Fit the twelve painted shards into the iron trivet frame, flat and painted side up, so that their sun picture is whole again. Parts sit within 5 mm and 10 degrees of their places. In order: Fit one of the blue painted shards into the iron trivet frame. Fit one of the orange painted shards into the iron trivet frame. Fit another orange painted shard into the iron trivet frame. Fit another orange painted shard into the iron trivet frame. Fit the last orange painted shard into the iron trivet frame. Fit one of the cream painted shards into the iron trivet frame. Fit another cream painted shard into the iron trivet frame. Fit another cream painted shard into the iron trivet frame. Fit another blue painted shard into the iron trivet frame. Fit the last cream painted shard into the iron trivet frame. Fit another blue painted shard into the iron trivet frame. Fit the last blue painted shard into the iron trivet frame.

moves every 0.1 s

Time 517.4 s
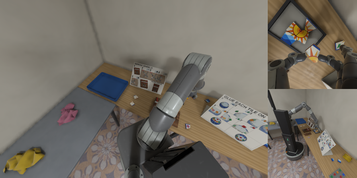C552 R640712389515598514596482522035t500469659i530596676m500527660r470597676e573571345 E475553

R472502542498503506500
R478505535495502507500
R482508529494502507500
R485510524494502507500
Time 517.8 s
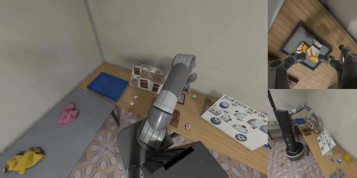C552 R629714405506600507598492519035t500469659i530595676m500527660r470595676e566579355 E475553

R488513518494501506500
R492516512496500504500
R496518507498500502500
R498513503
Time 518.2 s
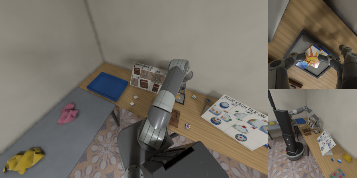C552 R625721411500600500598500518035t500469659i530595676m500527660r470595676e566591360 E475553

R500506500
hold
hold
hold
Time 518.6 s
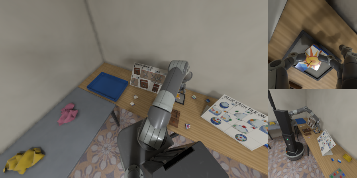C552 R625723411500600500598500518035t500469659i530595676m500527660r470595676e566592361 E475553

Rt500511495i500510495m500484494r500510495
hold
Ri500510495r500510495
Ri500509494r500509494
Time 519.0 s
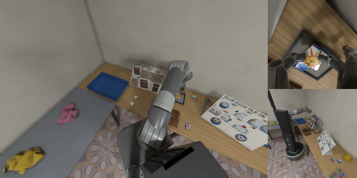C552 R625723411500600500598500518035t500469658i530605671m500527661r470605671e566592361 E475553

Ri500509494r500509494
Ri500509494m500484493r500509494
Ri500509494r500509494
Ri500509493r500509494
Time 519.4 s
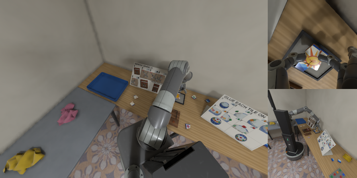C552 R625723411500600500598500518035t500469658i530617663m500527661r470617663e566592361 E475553

hold
hold
R499502500499500501500
R499505500498499501500
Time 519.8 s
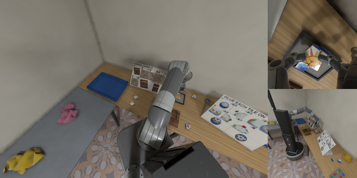C552 R624723411499600499598501518035t500469658i530621659m500527661r470622660e566592361 E475553

R500507500
R500507500
R501505500
R501503499
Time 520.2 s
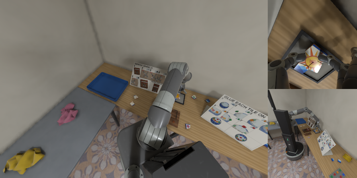C552 R625726411499600499598501519035t500469658i530621659m500527661r470622660e567595362 E475553

R501502498
R501502498
hold
R500501500
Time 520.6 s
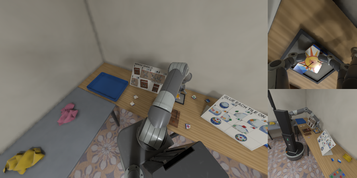C552 R625727411499600499598501519035t500469658i530621659m500527661r470622660e567596361 E475553

hold
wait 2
Rt500506498i500501499m500492497r500502499
Rt500500501i500499500m500499500r500499500
Rt500498500i500500501m500501500r500499500
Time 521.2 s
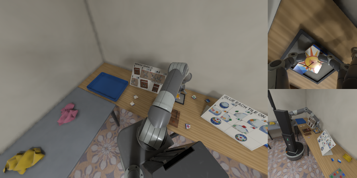C552 R625727411499600499598501519035t500469659i530621659m500527661r470622660e567596361 E475553

Rt500497500i500500501m500503500
Rt500495500i500499500m500505500
Rt500497499i500500499m500506499r500505496
Ri500503498m500504499r500509493
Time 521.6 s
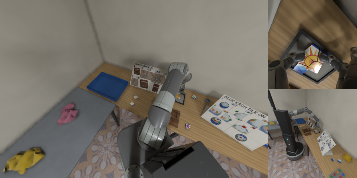C552 R625727411499600499598501519043t500465659i530620660m500531661r470617664e567596361 E475553

hold
Ri500502499
hold
hold
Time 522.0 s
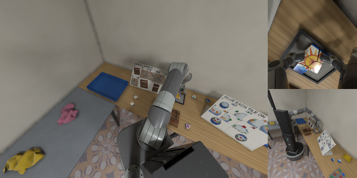C552 R625727411499600499598501519045t500465658i530625657m500533660r470623658e567596361 E475553

R499492500t500499500m500501500
R496483499501500500500
R490475498504501498500
R484473497507503495500
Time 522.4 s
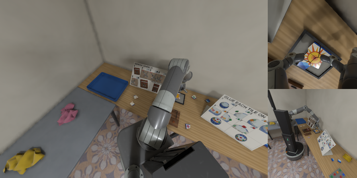C552 R622719410501600503598498518047t500464658i530625657m500534660r470623658e565588360 E475553

R475475496510507493500
R468480495513509492500
R462483494514511493500
R457486492514513495500
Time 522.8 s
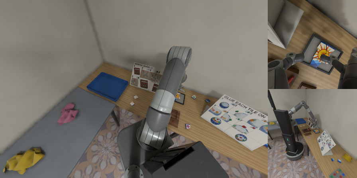C552 R607710408514597522599485501047t500464658i530625657m500534660r470623658e555567353 E475553

R450489491512515498500
R444491491509517502500
R441493492506518504500
R440496492503519505500
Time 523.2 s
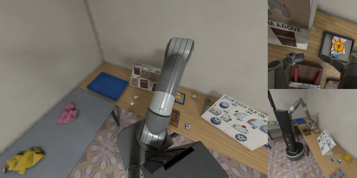C552 R582706404519594530595490472047t500464658i530625657m500534660r470623658e547554345 E475553

R440497492502519506500
R440498492503518506500
R440500492503518505500
R440501492503518505500
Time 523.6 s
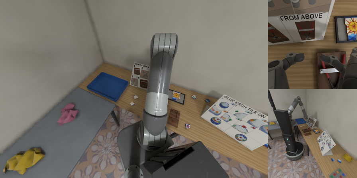C552 R555705401519594529584499445047t500464658i530625657m500534660r470623658e529550345 E475553

R439501493504518506500
R441502492505518506500
R445503491505517508500
R447505492504515511500
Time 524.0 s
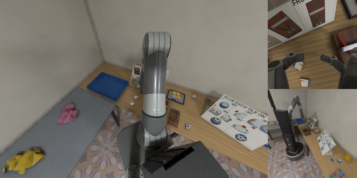C552 R530706396517594530565513425047t500464658i530625657m500534660r470623658e521548343 E475553

R449506494503514515500
R452508493503513517500
R459511494502510516500
R465514496500507515500
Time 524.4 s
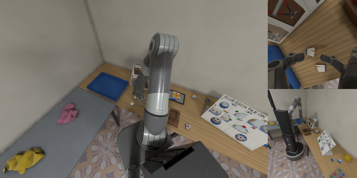C552 R509711393501595532545528415047t500464658i530625657m500534660r470623658e529551346 E475553

R476515499500504511500
R488515500
R496510500500500502500
hold
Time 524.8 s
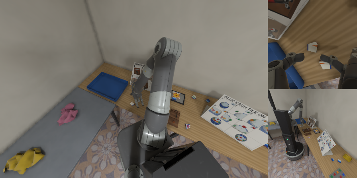C552 R504716393495595531540531414047t500464658i530625657m500534660r470623658e537558351 E475553

hold
R501502501498500500500
R500505502495500499500
R500506503494500499500
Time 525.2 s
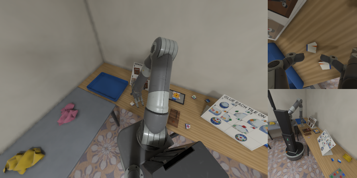C552 R504717393496596527541526412047t500464658i530625657m500534660r470623658e533558352 E475553

R499506504494500499500
R500507500494500499500e450500500
R500507498495500499500e447501498
R500503502
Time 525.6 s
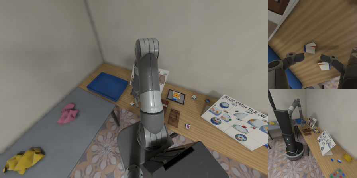C552 R504720393497598519541519411047t500464658i530625657m500534660r470623658e514558352 E475553

R498500507498500500500
R499503507496500499500
R498506506494500498500
R499508505493500498500
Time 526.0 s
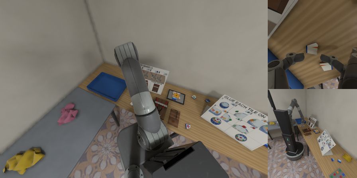C552 R504722396498599512541512409047t500464658i530625657m500534660r470623658e491562350 E475553

R501511505492501499500
R501514505492501498500
R499515503493500498500
R499514502495500499500
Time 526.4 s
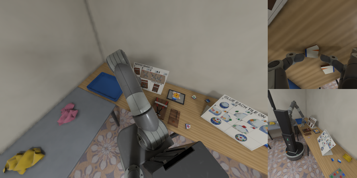C552 R503728398500600501540501408047t500464658i530625657m500534660r470623658e480573352 E475553

R501510501
R500507500
hold
hold
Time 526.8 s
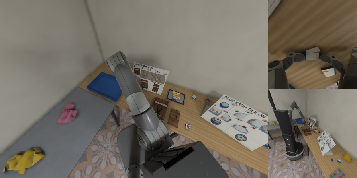C552 R503731398500600500540500408047t500464658i530625657m500534660r470623658e479577353 E475553

hold
Rm500499500
R500500500t500504500m500495500
hold
Rt500503500m500495500
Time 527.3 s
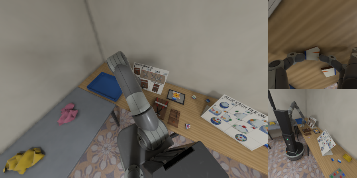C552 R503731398500600500540500408041t500466658i530625657m500531660r470623658e479576353 E475553

Rt500506500m500495500
Rm500495500
Rt500501500m500499500
Rt500503498i500498501m500493497r500499500
Rt500507496i500494505m500487494r500496504
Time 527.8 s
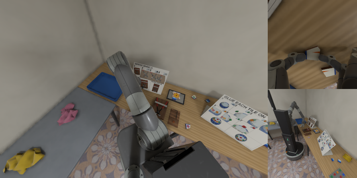C552 R503730398500600500540500408037t500468658i530624658m500529660r470623659e479576353 E475553

Rt500510496i500493506m500484493r500492506
Rt500510496i500492506r500492506
R501496500t500511496i500492506m500483493r500492506
R501488500i500492506r500492505
